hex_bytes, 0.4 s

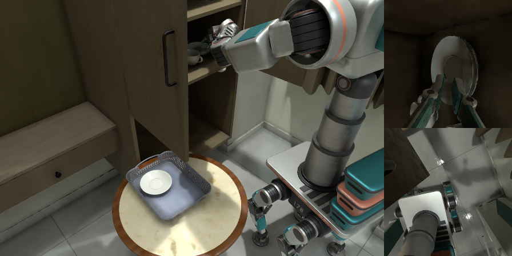R 632 478 1287, 0 100 0, 88 0 48, 144. L 68 673 1575, -39 57 72, 28 82 -50, 15. Camera 1588, 0 63 78, 100 0 0

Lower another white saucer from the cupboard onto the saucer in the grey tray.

8008008008008008000007FF895902800800800E54
